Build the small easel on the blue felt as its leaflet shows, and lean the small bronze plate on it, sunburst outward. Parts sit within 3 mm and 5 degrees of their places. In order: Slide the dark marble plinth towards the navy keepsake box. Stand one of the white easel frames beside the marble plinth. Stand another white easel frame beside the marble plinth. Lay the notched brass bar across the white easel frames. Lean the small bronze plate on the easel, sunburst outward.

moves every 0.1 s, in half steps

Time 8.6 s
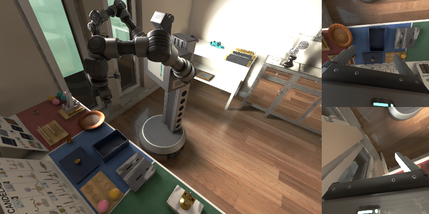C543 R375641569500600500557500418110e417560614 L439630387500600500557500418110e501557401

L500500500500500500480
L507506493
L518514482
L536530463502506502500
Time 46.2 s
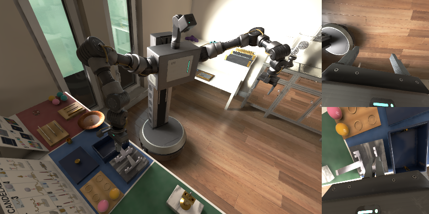C543 R453678355492597479426508567005e432568405 L695653471500600500568500427090e675576528

R511518491509500511500
R505516495505500505500
hold
R498500500
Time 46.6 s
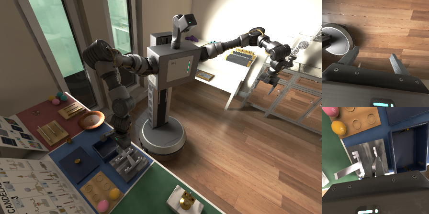C543 R455680353486598485426500567005e439569401 L695653470500600500568500427090e675576527

R500500500
L500500500
hold
L500500502
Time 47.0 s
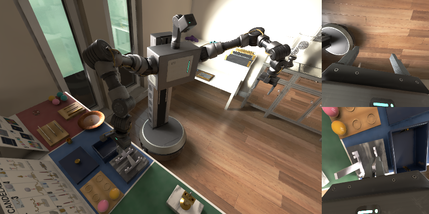C543 R455680353486598485426500567005e439568401 L695653470500600500568500427090e675576528

hold
R498500500500500500515 L500500498
L500500498
hold
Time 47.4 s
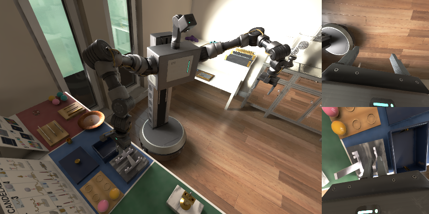C543 R455680353486598485426500567019e439568401 L695653470500600500568500427090e675577527

hold
hold
hold
R500482500
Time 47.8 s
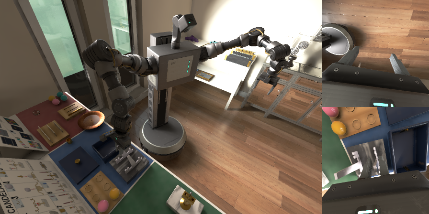C543 R455680353486598485426500567020e439568401 L695653470500600500568500427090e675576528

R500460500
R500440500
R500430502e484474530
R494424503e476474535
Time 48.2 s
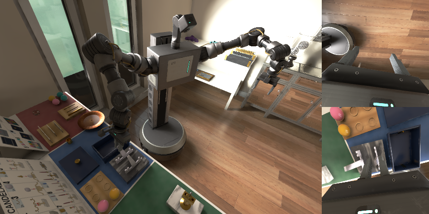C543 R455670354486598485426500567020e437563405 L695653470500600500568500427090e675577528

R481426508500500500506e475470543
R443444525
R405466544502500500500
R380494557504498498500
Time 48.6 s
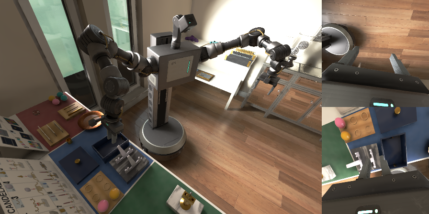C543 R444658358486598485426500567026e428559417 L695654470500600500568500427090e675577527

R375518564504498498500
R376534568506498497500e418528571
R380540570506498497500e430524571
R384542571508498497500e444522566
